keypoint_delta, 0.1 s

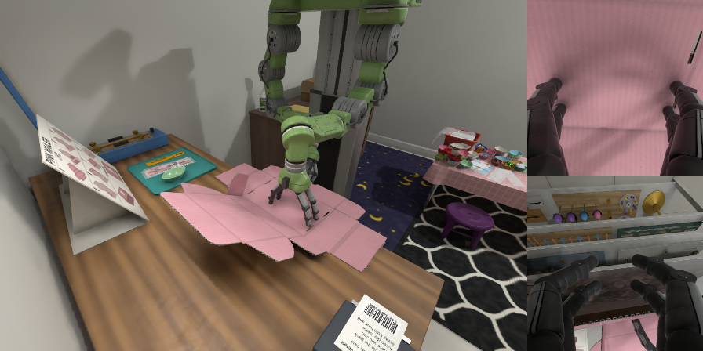R 145 553 824, -30 81 -50, 74 -13 -66, 39, tips 18 -28 147, 18 28 147, -18 28 147, -18 -27 147. L 87 492 578, 1 100 1, 73 0 -69, 126, tips 18 75 146, 18 -73 147, -18 -74 146, -18 74 146. Base. Camera 1287, 0 54 84, 100 1 0

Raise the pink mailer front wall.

R483509484498502502505500497t500500500i500499500m500500500r500501500 L501510501502499500503500501t500501500i500499500m500505502r500501500 B500500500
